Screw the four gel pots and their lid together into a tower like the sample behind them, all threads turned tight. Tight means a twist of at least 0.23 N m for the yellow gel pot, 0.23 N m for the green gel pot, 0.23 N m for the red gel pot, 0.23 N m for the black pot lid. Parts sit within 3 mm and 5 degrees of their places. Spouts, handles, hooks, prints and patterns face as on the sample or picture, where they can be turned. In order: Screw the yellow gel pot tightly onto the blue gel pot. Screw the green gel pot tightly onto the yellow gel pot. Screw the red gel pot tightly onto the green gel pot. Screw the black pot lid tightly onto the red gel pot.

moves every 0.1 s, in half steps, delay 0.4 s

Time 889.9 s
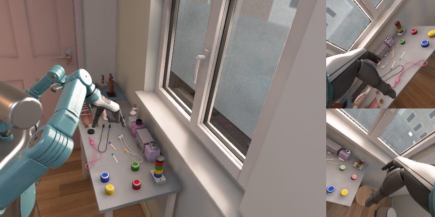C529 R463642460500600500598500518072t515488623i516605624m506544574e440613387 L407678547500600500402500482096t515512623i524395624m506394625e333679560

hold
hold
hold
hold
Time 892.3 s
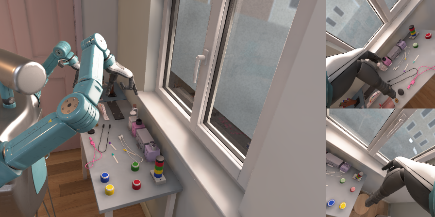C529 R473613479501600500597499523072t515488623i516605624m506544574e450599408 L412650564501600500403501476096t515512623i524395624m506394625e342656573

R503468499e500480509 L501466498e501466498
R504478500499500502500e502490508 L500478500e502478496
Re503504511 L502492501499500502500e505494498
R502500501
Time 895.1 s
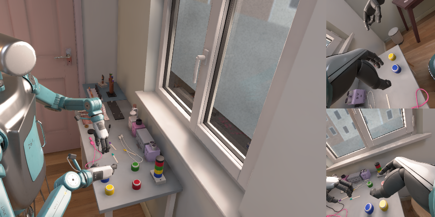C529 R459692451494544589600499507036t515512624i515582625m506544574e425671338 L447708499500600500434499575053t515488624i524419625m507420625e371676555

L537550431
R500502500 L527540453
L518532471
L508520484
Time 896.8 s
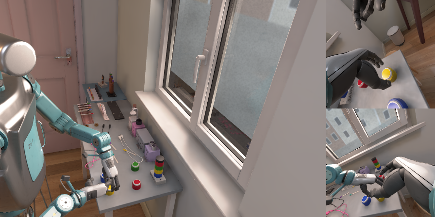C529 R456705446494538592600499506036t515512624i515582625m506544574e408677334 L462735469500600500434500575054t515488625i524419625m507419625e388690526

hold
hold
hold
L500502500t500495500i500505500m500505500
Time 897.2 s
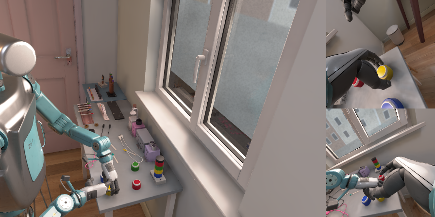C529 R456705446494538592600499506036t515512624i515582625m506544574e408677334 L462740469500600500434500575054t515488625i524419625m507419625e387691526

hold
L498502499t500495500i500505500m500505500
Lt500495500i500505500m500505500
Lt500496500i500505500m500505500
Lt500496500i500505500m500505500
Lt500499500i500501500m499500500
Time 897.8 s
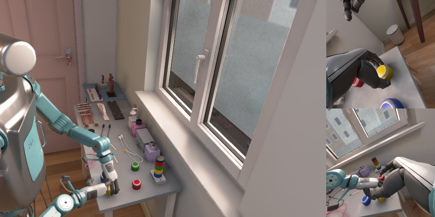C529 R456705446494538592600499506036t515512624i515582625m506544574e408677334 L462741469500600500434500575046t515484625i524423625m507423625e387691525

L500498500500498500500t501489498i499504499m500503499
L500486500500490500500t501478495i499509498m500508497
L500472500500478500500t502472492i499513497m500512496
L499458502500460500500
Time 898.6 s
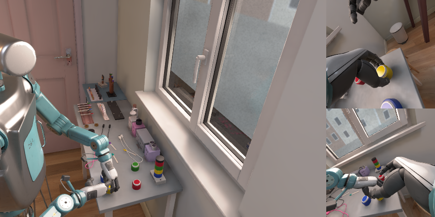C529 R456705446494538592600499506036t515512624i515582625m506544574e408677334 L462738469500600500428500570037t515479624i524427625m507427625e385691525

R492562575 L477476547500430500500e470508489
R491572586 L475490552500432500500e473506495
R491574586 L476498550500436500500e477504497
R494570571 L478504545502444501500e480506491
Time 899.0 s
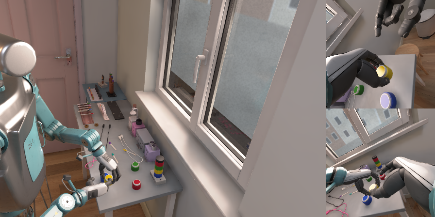C529 R456709451494538593600499506036t515512624i515582625m506544574e408681338 L460726473500600500404500527036t515479624i524428626m506428625e378696518

R496562554 L481506535502454501500e482506483
R496550529 L487510525500472500500
R496536512 L492512516500488500500
R499520502 L495510509
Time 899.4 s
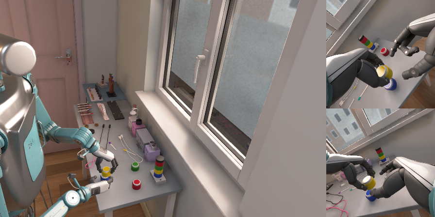C529 R454724469494537593600499507036t515512624i515582625m506544574e404693356 L455724483501600500402500479036t515479624i524428626m506428625e372697517

hold
hold
hold
hold
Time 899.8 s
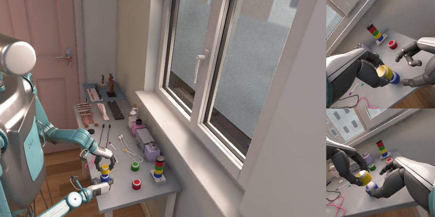C529 R453733475494537593600499506036t515512624i515582625m506544574e398698368 L452726488500600500408500462036t515479624i524428626m506428625e369698515

hold
R499510520
R500522538
R498534551
R496538550
R496534538
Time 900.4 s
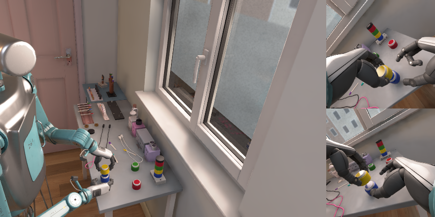C529 R453734475494538592600499506036t515512624i515582625m506544574e397698368 L452727488500600500408500462036t515479624i524428626m506428625e369698516

R496526525
R498514512
hold
hold
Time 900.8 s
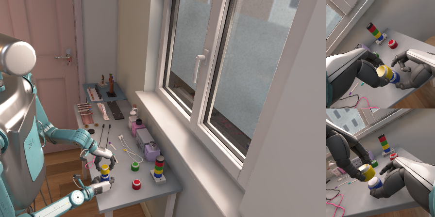C529 R453740484494537593600499506036t515512624i515582625m506544574e393700382 L452727488500600500408500462036t515479624i524428626m506428625e369698515

hold
hold
R500502500t500506500i500495500 L500504500
R500502500501500503500 L500508500
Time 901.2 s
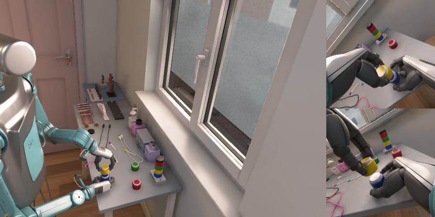C529 R453743487494538593600499506036t515512624i515582625m506544574e391700388 L452727488500600500408500462036t515479624i524428626m506428625e369698515

Ri500495500 L500512500
R500500500500500500500t500504500i500495500 L500512500
Rt500503500i500495500 L500510500
Rt500503500i500495500 L500508500
Rt500504499 L500508500
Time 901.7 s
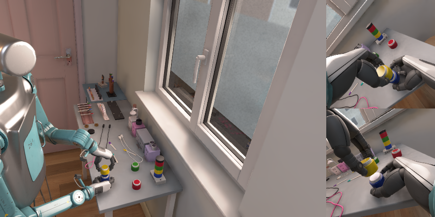C529 R452743487494537593600500506031t515515624i515579625m506544574e391700388 L452727488500600500408500462036t515479624i524428626m506428625e368698515

Rt501514497i502486497m500500497 L500506500
Rt502524494i503477493
Rt502526493i503474492m500500497
Rt502527493i503474492m500500497
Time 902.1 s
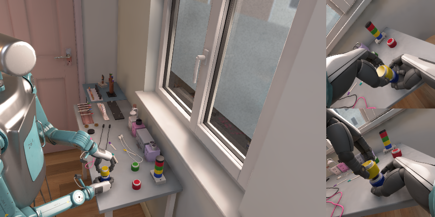C529 R453743487494537593600500506026t515518624i515575626m506543574e391700388 L452730488500600500408500462036t515479624i524428626m506428625e368698515

Rm500500497
Rm500500497
Rm500500497
hold
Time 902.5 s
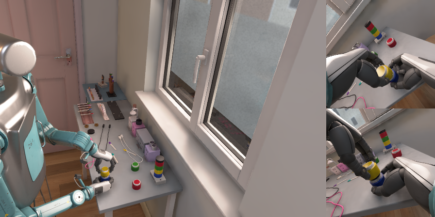C529 R452743487494537593600500506023t516520624i516573625m506544571e391700388 L452730488500600500408500462036t515479624i524428626m506428625e367698515

Rm500500497
L500502500
Rm500500497 L500506500
L501510498
L499510497
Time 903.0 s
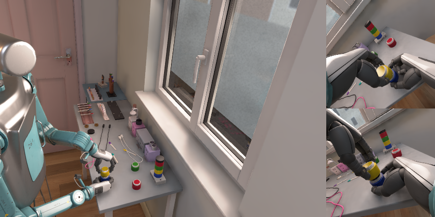C529 R452743487494537593600500506023t515520624i516572625m506544567e391700388 L452730488500600500408500462036t515479624i524428626m506428625e367698515

Rm500501499 L499510497
L500510500
L500512500
L500510500
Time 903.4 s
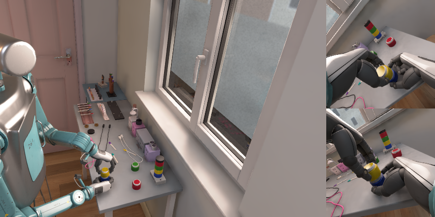C529 R452743487494537593600500506023t515520624i516572625m506544564e391700388 L452732488500600500408500462036t515479624i524428626m506428625e367698515

hold
R500500500 L500500500
hold
hold
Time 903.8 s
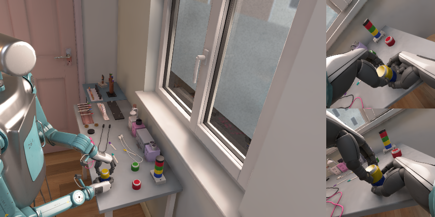C529 R453744487494537593600500506024t516520624i516573625m506545563e391700388 L452734488500600500408500462036t515480624i524428626m506428625e367699515

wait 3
L500500500500512500500
L498500499500524500500t503474493m501512496
L500500500500544500500
L500502500500562500500t502475493
L500502500500584500500m500511497
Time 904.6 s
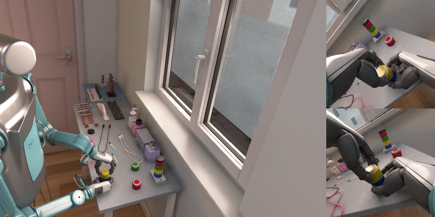C529 R453744487494537593600500506024t516520624i516573625m506545563e391700388 L452734488500600500408500462036t515480624i524428626m506428625e367699515

L498502499499602502500
L497502501499610502500t502476494i498513497
L497502501499610502500t503476494
L499504502499610502500
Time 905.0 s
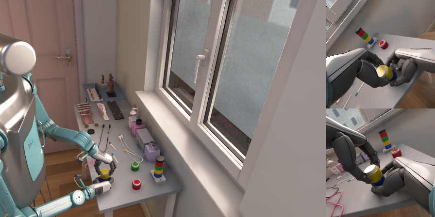C529 R452744487494537593600500506024t516520624i516573625m506545563e391700388 L452734488501600500400501491037t515480624i524428626m507428625e367696525

L499504502501610503500
L499504502501610503500
Rt503527493i502475493 L499504502501612503500
L499502502499612502500
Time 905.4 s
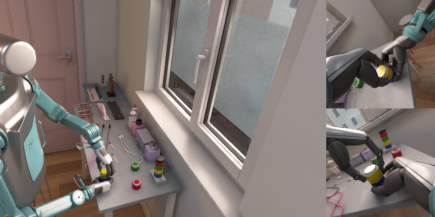C529 R452744487494537593600500506024t516520624i516572625m506545563e391700388 L452733488501600501422500562037t515480624i524428626m507428625e376684545

L500502500501612503500
L498502499502612501500
L500502500502612501500
L500502500502612501500
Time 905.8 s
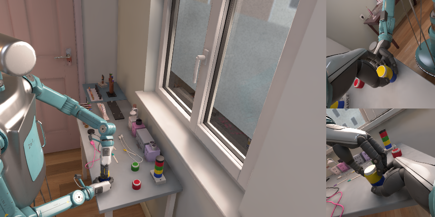C529 R452744487494537593600500506024t516520624i516572625m506545563e391700388 L452734488501600501490499599037t515480624i524428626m507428625e392675547

L500502500502612501500
L500502500502612501500
L500502500500608500500e542468443
L499502502500588500500
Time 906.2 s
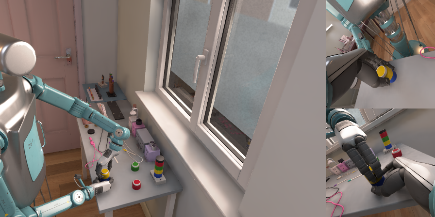C529 R452743487494537593600500506024t516519624i515572625m506545563e391700388 L452734488500600500565500576037t515480624i524428626m507428625e410670534

L499502502500564500500
L500502500500534500500
hold
hold
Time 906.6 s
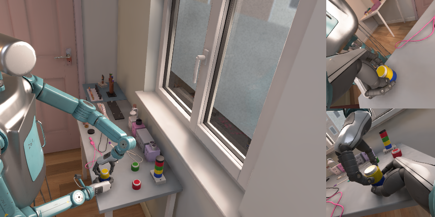C529 R452743487494537593600500506024t516519624i515572625m506545563e391700388 L452734488500600500600500506037t515480624i524428626m507428625e421664520

L500502500501496498500t502482496i499510498m499508498
L500502500501492498500t501494499i500503499m500503499
L500502500500490500500t500501500i500499500m500499500
L500502500500488500500t500501500i500498500
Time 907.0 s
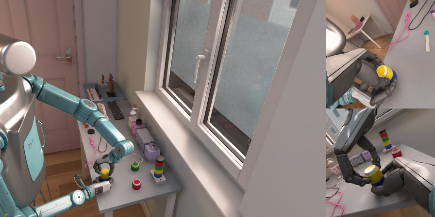C529 R452743487494537593600500506024t516519624i515572625m506545563e391700388 L452734488500600500597500476037t515480624i524428626m507428625e423662517

L500502500500472500500t501501500i500498500m500498500
L500502500500448500500t501501500i500497500m500497500
Rt502528493 L499502502498420499500t501505500i500495500m500494500e482508543
L499500502499400497500t501505500i500495500
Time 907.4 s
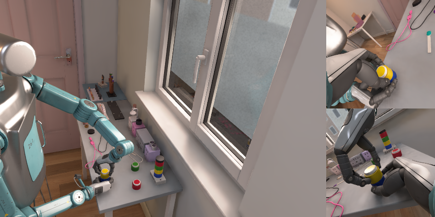C529 R452743487494537593600500506024t516519624i515572625m506545563e391700388 L452734488500600500598500480038t515481624i524428625m507428625e423663517

L500498500500390500500t500503500
L500500500500386500500
L500500500498386499500t500499500
Rt501527492 L500500500498386499500
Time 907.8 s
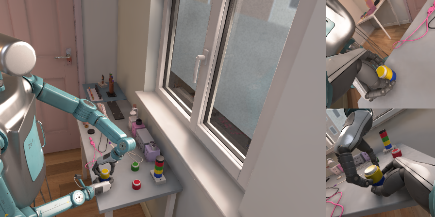C529 R453743487494537593600500506024t516520624i515572625m506545563e391700388 L452734488500600500599500516045t515484625i524424625m507424625e421664521

L500500500498386499500e416516573
L500500500498388499500
L500500500498390499500
L499498497498392499500e415532523
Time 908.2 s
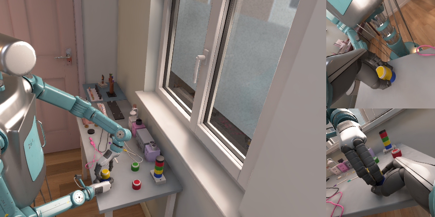C529 R453743487494537593600500506024t516520624i515573625m506545563e391700388 L452734488500600501556499583051t515487625i524421625m507420625e409669537

L498498495499392497500e406560489
L499500497499388497500
L501500498499386497500
L503500499501386498500
